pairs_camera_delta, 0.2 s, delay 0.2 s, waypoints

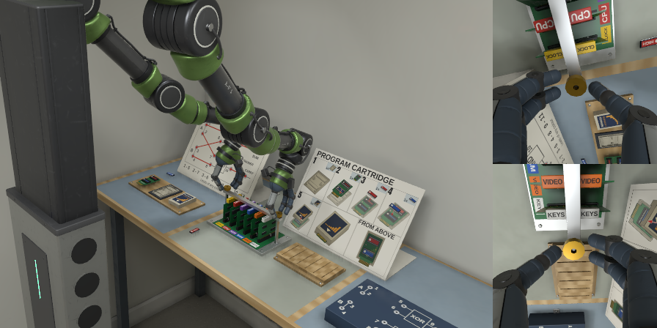R 106 154 1691, -4 91 42, 66 -29 69, 31, tips 0 -25 145, 12 24 146, -12 24 147. L -66 75 1847, -3 91 41, -89 16 -42, 32, tips 0 25 146, 12 -24 146, -12 -24 147. Base. Camera 1754, 5 -91 -41

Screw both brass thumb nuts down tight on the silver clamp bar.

R: position x=-1 y=+0 z=+0 rotation rx=+2.5 ry=-55.3 rz=-24.4 grip=+1 thumb thumb_x=+0 thumb_y=+0 thumb_z=+0 index index_x=+0 index_y=+0 index_z=+0 middle middle_x=+0 middle_y=+0 middle_z=+0 | L: position x=-1 y=-1 z=+0 rotation rx=+2.4 ry=-55.3 rz=-24.2 thumb thumb_x=+0 thumb_y=+0 thumb_z=+0 index index_x=+0 index_y=+0 index_z=+0 middle middle_x=+0 middle_y=+0 middle_z=+0 | base forward=+1 left=+0 turn_left=+0.0
